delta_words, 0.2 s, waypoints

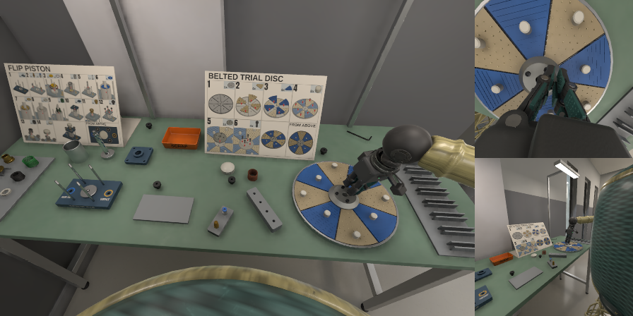R 360 553 400, -5 98 22, 98 0 21, 8. Base. Head 17 47. Camera 611, 0 73 69, 100 0 0

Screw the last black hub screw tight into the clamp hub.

R right 6 cw 24 close 8 B500500500 E500500
